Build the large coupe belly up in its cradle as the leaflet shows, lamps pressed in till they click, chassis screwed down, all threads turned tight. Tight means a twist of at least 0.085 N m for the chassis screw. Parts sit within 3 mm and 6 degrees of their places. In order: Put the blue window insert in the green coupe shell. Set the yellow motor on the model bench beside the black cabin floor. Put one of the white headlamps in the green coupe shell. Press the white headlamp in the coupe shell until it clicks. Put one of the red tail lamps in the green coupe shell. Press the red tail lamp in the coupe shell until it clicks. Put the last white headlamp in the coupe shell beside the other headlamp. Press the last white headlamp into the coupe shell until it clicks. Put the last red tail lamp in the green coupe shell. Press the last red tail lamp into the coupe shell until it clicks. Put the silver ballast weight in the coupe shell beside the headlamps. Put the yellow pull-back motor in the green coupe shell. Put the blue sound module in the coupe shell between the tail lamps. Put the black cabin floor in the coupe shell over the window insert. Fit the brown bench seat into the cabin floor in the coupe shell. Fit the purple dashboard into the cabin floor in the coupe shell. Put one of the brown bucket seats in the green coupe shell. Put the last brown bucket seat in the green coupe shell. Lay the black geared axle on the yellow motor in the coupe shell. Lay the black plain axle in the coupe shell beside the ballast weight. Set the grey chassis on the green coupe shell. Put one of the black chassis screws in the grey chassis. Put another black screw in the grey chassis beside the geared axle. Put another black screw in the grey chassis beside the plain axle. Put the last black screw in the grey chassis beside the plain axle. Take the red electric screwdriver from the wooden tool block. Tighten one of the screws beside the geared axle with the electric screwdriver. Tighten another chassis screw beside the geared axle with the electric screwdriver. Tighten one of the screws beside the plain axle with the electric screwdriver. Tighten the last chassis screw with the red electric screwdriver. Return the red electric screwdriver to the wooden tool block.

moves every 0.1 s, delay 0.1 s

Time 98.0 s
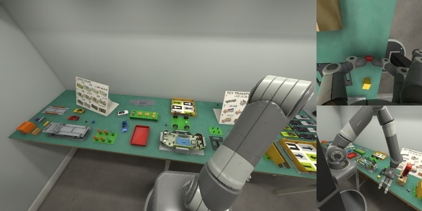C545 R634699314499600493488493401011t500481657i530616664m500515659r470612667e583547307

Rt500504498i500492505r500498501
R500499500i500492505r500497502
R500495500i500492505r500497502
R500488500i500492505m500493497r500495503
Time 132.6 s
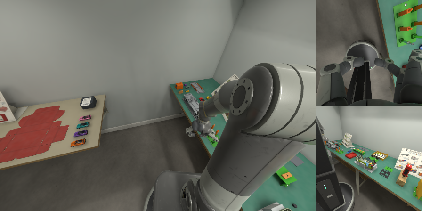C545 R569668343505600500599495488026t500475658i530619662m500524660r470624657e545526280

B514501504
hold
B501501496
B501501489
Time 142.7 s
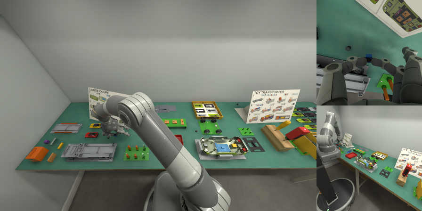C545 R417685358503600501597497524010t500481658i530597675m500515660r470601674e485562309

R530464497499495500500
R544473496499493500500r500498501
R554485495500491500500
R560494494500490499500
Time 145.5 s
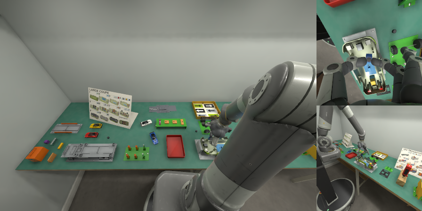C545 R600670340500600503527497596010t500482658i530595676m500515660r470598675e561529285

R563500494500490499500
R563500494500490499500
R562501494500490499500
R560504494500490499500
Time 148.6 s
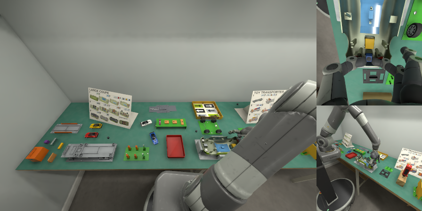C545 R649682335501600502498498600014t500480658i530595676m500517661r470599675e590544294

Ri500520488r500516490
Ri500517488r500516489
Ri500511492r500512491
Ri500507494r500508493
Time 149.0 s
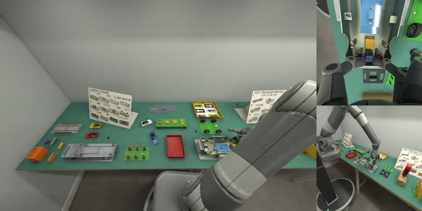C545 R649682335501600502498498600016t500479658i530619662m500518661r470619662e590544294

Ri500503497
Ri500502498r500503497
R500499500r500505496
R500494500
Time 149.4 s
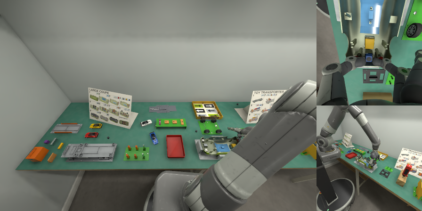C545 R649682335501600502498498600016t500479658i530624657m500518661r470621660e590544294

R501488500500502500500t500496500m500504499r500503497
R504484501500510500500t500488501m500512499
R508483502500519500500t500487500m500514500
R514488503500529500500m500510500
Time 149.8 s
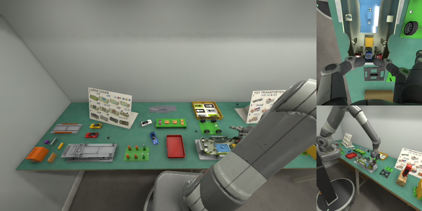C545 R651677335501600502509498600029t500473658i530625657m500525660r470625657e587542294

R518494503500538501500
R519498504500542501500
R519499504500543500500
R519500504500543499500
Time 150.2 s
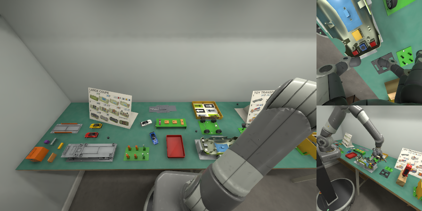C545 R658674337501600501563498578043t500466657i530625657m500532660r470625657e588546300

R520500504500543499500
R520500504500543499500
R519500504500543499500
R519500504501543499500
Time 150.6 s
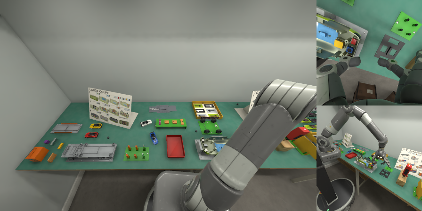C545 R667674338502600499598498521044t500465658i530625657m500532660r470625657e589552308

R520500504500543499500
R519500504500543499500
R519501505500543499500
R519502504500543499500
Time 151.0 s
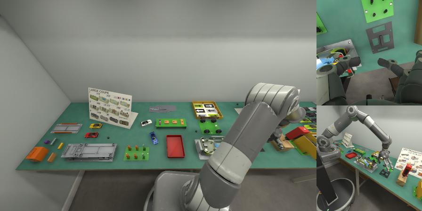C545 R676674340502600498589497455044t500465658i530625657m500532660r470625657e591560316

R520505504500543499500
R520510504500543499500
R519516503500542499500
R516522503500536499500
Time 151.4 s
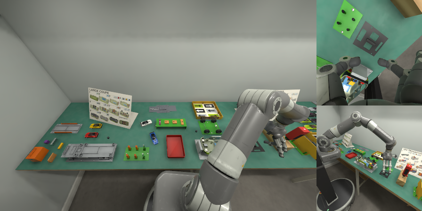C545 R685677342501600496541496409044t500465658i530625657m500532660r470625657e596573324

R513524502500528499500
R508520501500517499500
R503514500500507500500
R501507500500502500500
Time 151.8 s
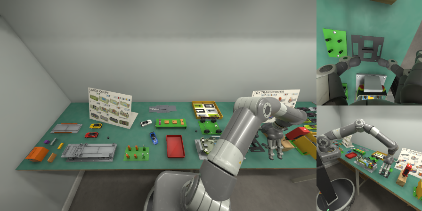C545 R689687343500600495505495400044t500465658i530625657m500532660r470625657e599583327

hold
hold
hold
hold
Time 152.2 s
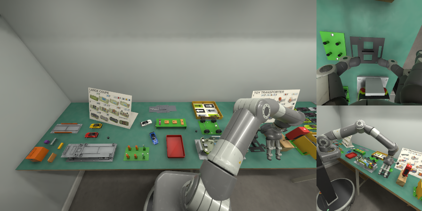C545 R690688343500600495504495400044t500465658i530625657m500532660r470625657e600583327

R500507501
R500514501
R500521501500500499500
R500524501
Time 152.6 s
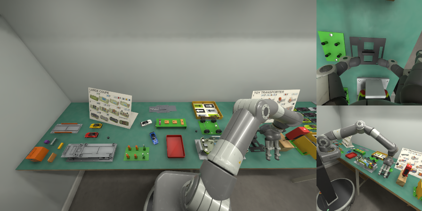C545 R690692343500600495504495400044t500465658i530625657m500532660r470625657e600586328

R499519501
R500510500
hold
hold
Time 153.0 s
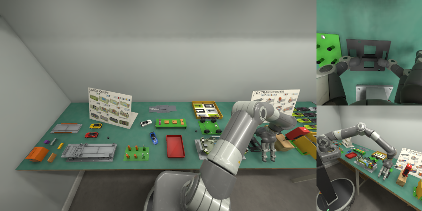C545 R690699343500600495504495400044t500465658i530625657m500532660r470625657e601589328

R500500500
Rt500506500m500496500
Rt500507500m500495500
Rm500495500
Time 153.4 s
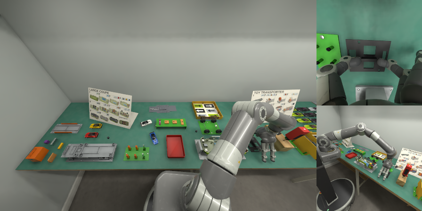C545 R690699343500600495504495400037t500469658i530625657m500530660r470625657e601589328

Rt500499500m500499500
Rt500501499i500498502m500495498r500498502
Ri500494505r500494505
Rt500503499i500493506r500493506
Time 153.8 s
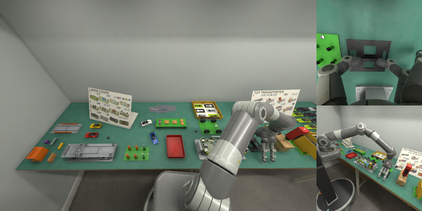C545 R690699343501600495504495400036t500469658i530623659m500529660r470623659e601589328

Ri500493506m500495499r500493506
Ri500493505r500493505
Rr500496503
Ri500497502r500497502
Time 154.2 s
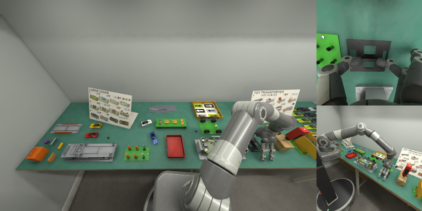C545 R690699343501600495504495400036t500469658i530613666m500528660r470614665e601589328

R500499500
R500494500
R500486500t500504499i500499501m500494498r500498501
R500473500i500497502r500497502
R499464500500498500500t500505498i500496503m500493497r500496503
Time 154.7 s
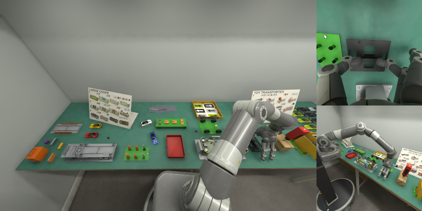C545 R690695343501600495504495400035t500469658i530613666m500528660r470612667e600585328

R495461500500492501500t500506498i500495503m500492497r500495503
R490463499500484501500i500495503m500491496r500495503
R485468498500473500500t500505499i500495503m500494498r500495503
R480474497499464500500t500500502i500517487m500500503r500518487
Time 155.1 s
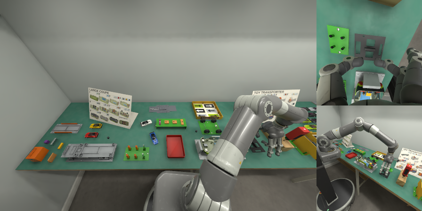C545 R687678343502600496523496403022t500475656i530607670m500520657r470607670e594572324

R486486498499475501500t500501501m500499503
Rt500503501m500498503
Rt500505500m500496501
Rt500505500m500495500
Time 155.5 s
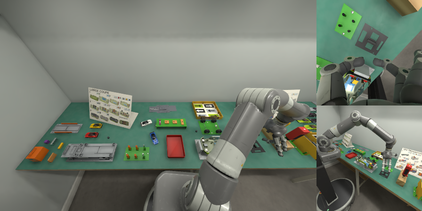C545 R682673342502600496550496413018t500477658i530623658m500519660r470624658e592567322

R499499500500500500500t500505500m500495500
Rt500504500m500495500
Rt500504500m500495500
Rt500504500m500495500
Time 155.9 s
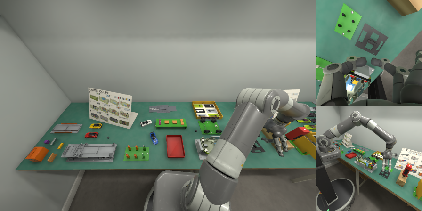C545 R682673342502600496550496413007t500482658i530624657m500513660r470624657e592567322

Rt500504500m500495500
Rt500501500m500499500
R502501500500503500500t500491500m500513500
R504504499500506500500t500483500m500522500
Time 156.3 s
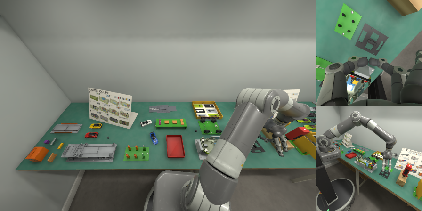C545 R682673343502600496549496413001t500485658i530624657m500509660r470624657e592567322

R507508499500512500500t500481501m500521500
R510511499500519500500
R512515499500522500500t500493500
R512517500500521500500
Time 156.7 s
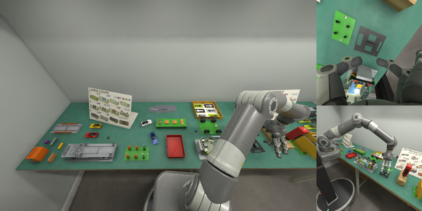C545 R686677342501600495528495404041t500467659i530624657m500531660r470624657e596574324

R509519499501516500500
R506520499501510499500t500500499
R503517499500505499500
R500513500
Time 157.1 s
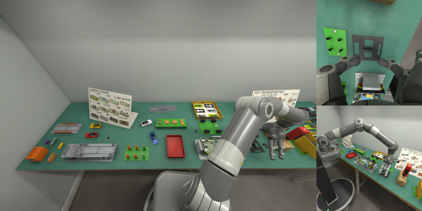C545 R689685342500600496507496400044t500465658i530624657m500532660r470624657e599581326

R499507500
hold
R500500501
hold
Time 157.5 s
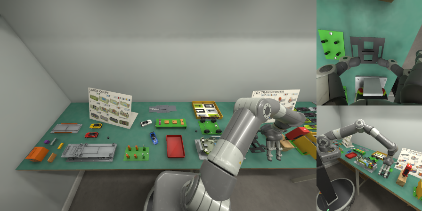C545 R689688342500600496507496400044t500465658i530624657m500532660r470624657e600582326

hold
hold
R500507500
R500514500
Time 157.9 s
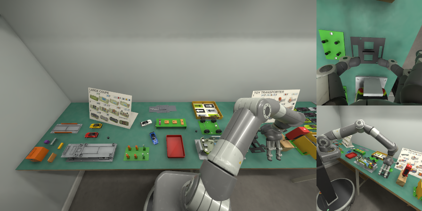C545 R690689342500600496507496400044t500465658i530624657m500532660r470624657e600583327

R500522501
R500524501
R500518500
R501509500
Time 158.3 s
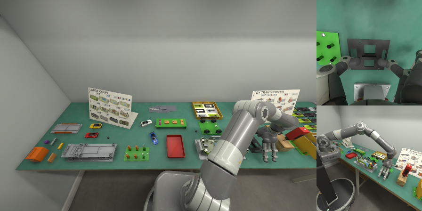C545 R689699342500600496507496400044t500465658i530624657m500532660r470624657e601588327

R500503499
hold
hold
Rt500506501m500495500
R500500500
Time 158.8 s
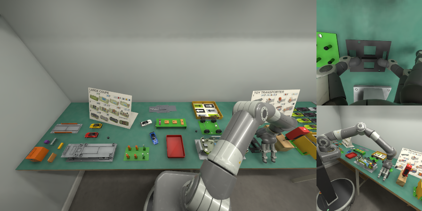C545 R690699342500600496507496400043t500465658i530624657m500532660r470624657e602588328

Rt500506500m500495500
Rt500501499m500497499
Rt500502498i500497503m500494497r500498501
Ri500496504r500496503
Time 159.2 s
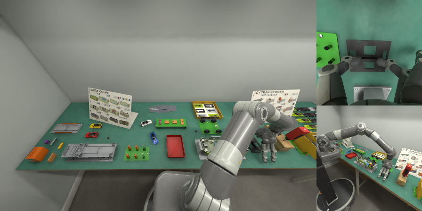C545 R690699342500600496507496400037t500469658i530624657m500529660r470623658e602588328

Rt500503499i500494505r500496503
Ri500493506
Rr500502498
Rt500502499m500497499
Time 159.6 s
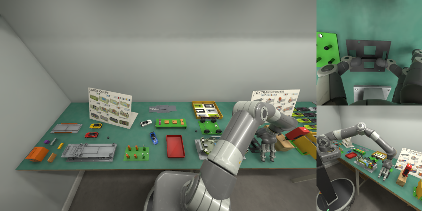C545 R690699342500600496507496400036t500469658i530617664m500528659r470614666e602588328

R500500500t500501500i500501499m500499500r500502498
R500499500i500508493r500511491
Rt500503499i500505496m500495499r500510492
Ri500499501r500507495
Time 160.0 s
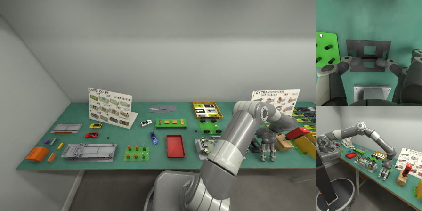C545 R690699342500600496507496400036t500469658i530621660m500528660r470620662e602588328

Rt500504499i500495504m500494498r500499500
Ri500495504r500496503
Rt500505498i500495504m500493497r500496503
Ri500494504m500492497r500499501
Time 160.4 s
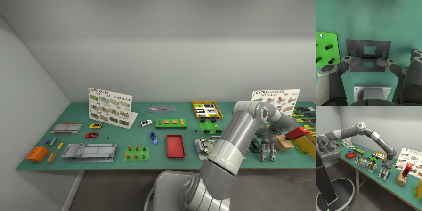C545 R690699342500600496507496400036t500469658i530616664m500528660r470614666e602588328

hold
R500499500t500506498i500495503m500490496r500500499
R500498500t500507498i500493504m500489496r500498501
R500497500t500507497i500492505m500488495r500497502
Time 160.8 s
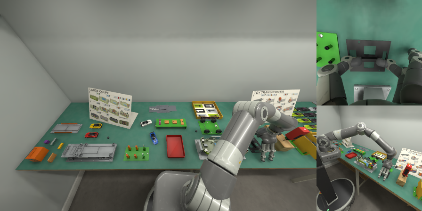C545 R690699342500600496507496400035t500469658i530609669m500528660r470612667e602588328

R500495500t500508497i500492505r500492505
R500493500i500492504m500487495r500492505
R500492500
R500492500i500496502r500495503
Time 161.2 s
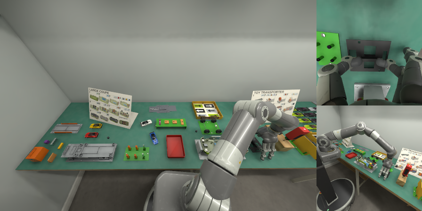C545 R690696342500600496507496400035t500470658i530598675m500528660r470604672e601586327

R500494500i500497501r500495502
hold
Ri500498501r500497501
Rr500495502
hold
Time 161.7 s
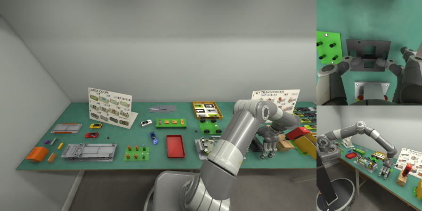C545 R690695342500600496507496400035t500470658i530595676m500528660r470598675e601586327

hold
R499493500
R499485500500499500500
R499475500500498500500
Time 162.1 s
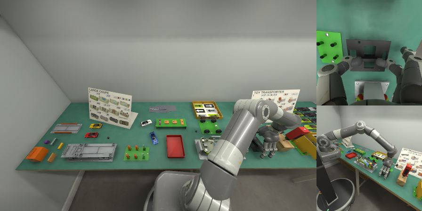C545 R689691342500600496507496400035t500470658i530595676m500528660r470595676e600584327

R497468499500495500500
R492465499500486500500
R487466499500476500500
R482473498500467500500
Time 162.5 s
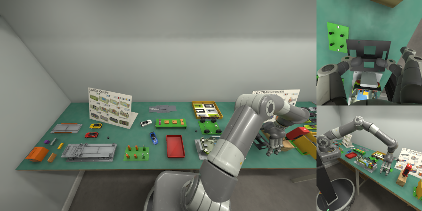C545 R686677342502600496528496404035t500470658i530595676m500528660r470595676e595572324

R478481497499460501500
R476489497499457501500
R476495497500457500500
R476498497500458500500
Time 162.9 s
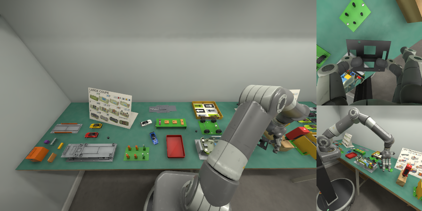C545 R676671340504600498580496441035t500470658i530595676m500528660r470595676e588558316

R476499497499458501500
R476500497499457501500
R477500497500457500500
R477499497500457500500
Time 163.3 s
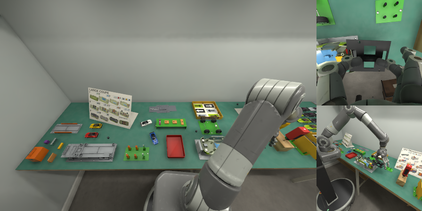C545 R665671339505600500600495504035t500470658i530595676m500528660r470595676e585549308

R477499497500458501500
R477500497499458501500
R477500497499458500500
R476500497500458500500
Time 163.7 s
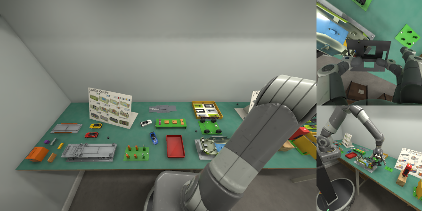C545 R655671338504600503576495565035t500470658i530595676m500528660r470595676e583543299

R476500497500457501500
R477500497499457501500
R477500498500458501500
R477500497500458500500
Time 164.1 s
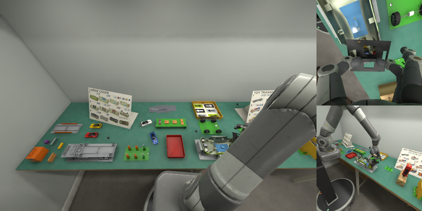C545 R644671337501600504519496598035t500470658i530595676m500528660r470595676e581538292

R477499496500457500500
R477499498499457501500
R477500498499457500500
R477500497500457500500
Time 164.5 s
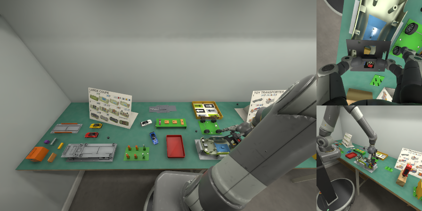C545 R634671336499600503454496589035t500470658i530595676m500528660r470595676e579535286

R477500497500458501500
R477501498500458501500
R477502498500458500500
R478504497500460500500
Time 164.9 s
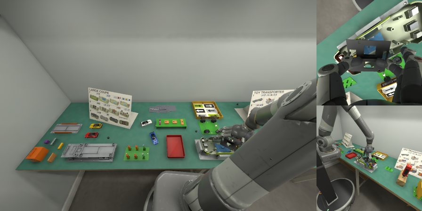C545 R624672334497600502409496541035t500470658i530595676m500528660r470595676e577533282

R480505498500464500500
R486505499500474500500
R492504499500485500500
R496502499500494501500
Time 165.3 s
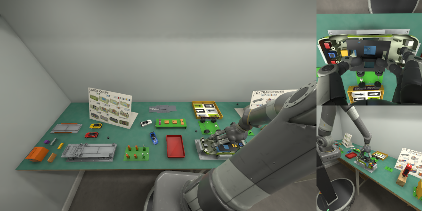C545 R617674334497600501400497501035t500470658i530595676m500528660r470595676e577533281

hold
R500500500500500500500
hold
hold
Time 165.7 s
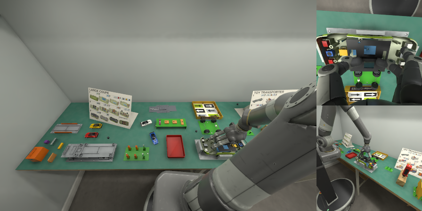C545 R617674334496600501400496500035t500470658i530595676m500528660r470595676e577533281

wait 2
R500503500
R500505501
R501506501
R501506500500499499500
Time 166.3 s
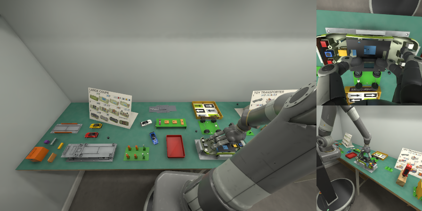C545 R617676334496600501400496500035t500470658i530595676m500528660r470595676e578534282

R500505499
R500503500
R500502500
hold
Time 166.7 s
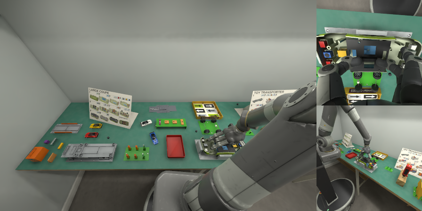C545 R617678334497600500400497499035t500470658i530595676m500528660r470595676e579534282

hold
hold
R500506500
R500512500
R500512500
